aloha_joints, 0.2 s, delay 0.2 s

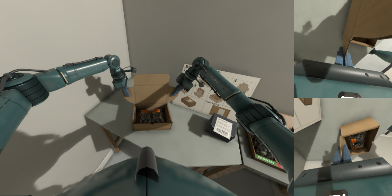R joints 62 29 -46 66 -99 93 -62, 577 -168 165, -1 47 -89, -100 1 2, 5. L joints 86 27 -90 70 97 -78 -44, 568 116 167, 1 -24 -97, -100 -7 1, 3. Torso joints 426. Base. Head 0 43. Camera 112 0 559, 73 0 -68, 0 -100 0
[1.505, 0.480, -1.563, 1.228, 1.698, -1.365, -0.769, 0.02, 1.090, 0.501, -0.803, 1.154, -1.736, 1.626, -1.076, 0.05, 0.426, 0.000, 0.000, 0.000, -0.001, 0.750]

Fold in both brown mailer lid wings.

[1.507, 0.505, -1.568, 1.291, 1.672, -1.340, -0.617, 0.00, 1.054, 0.537, -0.794, 1.257, -1.762, 1.587, -0.920, 0.07, 0.426, 0.000, 0.000, 0.000, -0.001, 0.749]
